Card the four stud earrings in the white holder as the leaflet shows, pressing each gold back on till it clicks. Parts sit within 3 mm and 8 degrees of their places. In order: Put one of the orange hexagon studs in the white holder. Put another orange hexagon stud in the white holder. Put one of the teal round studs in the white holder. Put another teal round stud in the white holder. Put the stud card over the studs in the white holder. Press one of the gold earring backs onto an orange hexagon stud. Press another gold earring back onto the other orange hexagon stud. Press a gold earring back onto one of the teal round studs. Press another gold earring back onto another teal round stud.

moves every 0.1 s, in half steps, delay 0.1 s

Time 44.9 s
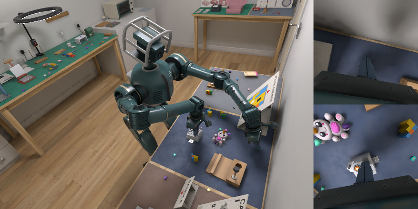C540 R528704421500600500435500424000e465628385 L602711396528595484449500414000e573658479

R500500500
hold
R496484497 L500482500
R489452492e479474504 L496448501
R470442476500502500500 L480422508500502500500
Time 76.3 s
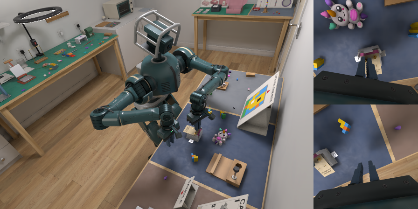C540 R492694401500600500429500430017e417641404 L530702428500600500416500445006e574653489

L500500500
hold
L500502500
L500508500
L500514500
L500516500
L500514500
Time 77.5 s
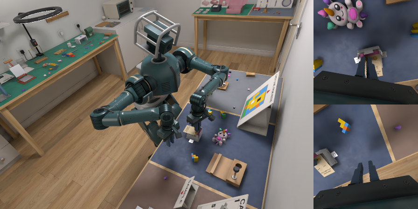C540 R492694401500600500429500430017e417641404 L530704428500600500416500445006e574654489

hold
hold
L500498500500500502510
L500500500500500502505
L500500500
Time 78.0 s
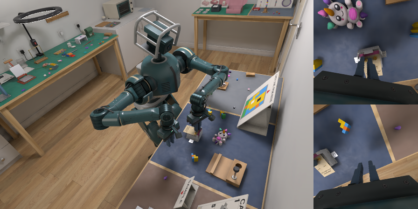C540 R492694401500600500429500430017e417641404 L530703428500600500416499445013e574654490

hold
R511500516 L504482503
R532500543e536476491 L511452508
R554500568e560460487 L532442525498498498500
R565500582e576454487 L560464547497496495500
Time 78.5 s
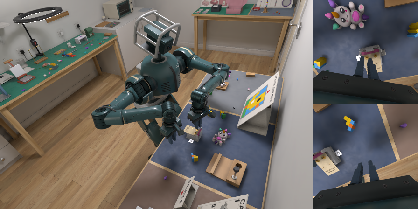C540 R498694408500600500429500430017e423637402 L533696430500600499417500445011e577650492

R570500587 L579486563497492495506
R572500590 L586496568496492497500
R570502589 L586500570496492497500
R570500589e606464509 L588502570497492495500
R570500587e610464520 L588500569497492495500
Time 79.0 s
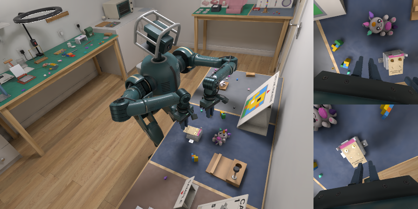C540 R516694431500600500429499430017e449627401 L555694447504600495421500439017e595650511

R572500588e611470526 L588500569499492496500
R572500590e610478532 L588500569499492496500
R570500589e606482539 L586500570497492495500
R570500587e601486547 L586500570497492495500
R572500588e599492554 L588500570497492495500
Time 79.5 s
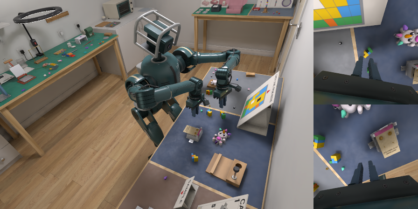C540 R535694454500600500429499430017e477620410 L578694465508599493425501434017e606652536

R572500588e594496559 L586500568497492495500
R570500587 L586500568497492495500
R570504587 L586500568497492495500
R568514587500500500500 L586500570497492495500
R561528575 L586500568497492495500e489498586
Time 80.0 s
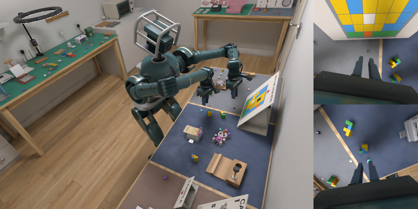C540 R554695477499600500429499430017e501622427 L600694483512599490430501429017e607654561

R546542556e555524554 L588500569497492495500
R528540532 L588498569497492495500
R514520513 L589498567497492495500
L592500561497492495500
L595500556497492495500
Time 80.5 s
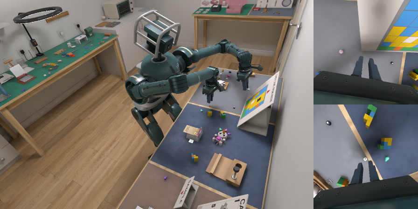C540 R561702485500600500429499430017e509626435 L624694500517598488435501424017e603654580

L598500552497492495500
L601500547497492495500
L602500539495492495500
L608498534495490495500
L606498529497490495500
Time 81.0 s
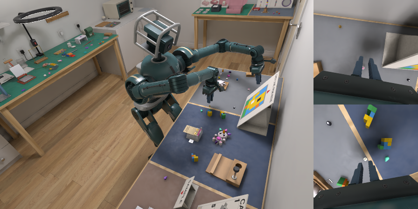C540 R561702485500600500429500430017e509626435 L651694512521597485441501419017e602656583

L607500527497492495500
L607506525495492495500
L605516525495492495500e513496456
L592530520497492495500
L569540514497494493500
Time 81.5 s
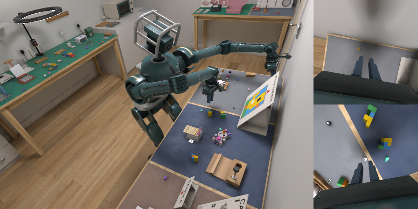C540 R561702485500600500429500430017e509626435 L678697519525595484447500415017e605656573

L542538506497496495500
L518520502498498498500
hold
hold
hold
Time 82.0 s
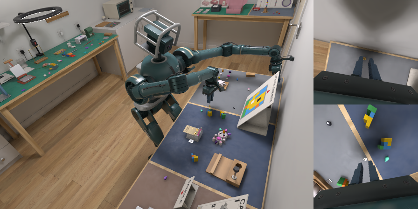C540 R561702485500600500429500430017e509626435 L683702520527595483449500414017e606657571

hold
R500518502 L500518500
R502534502 L500534500
R502540500 L502542500
R502534500 L502534498
R500526500 L500526498
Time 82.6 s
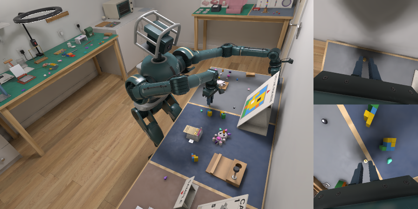C540 R561708485500600500429500430017e511630435 L683708520528595483449500414017e606660571

R500518500 L500518500
R500510500 L500512500
L500504500
hold
R500500500500502500483 L500498500500500500483
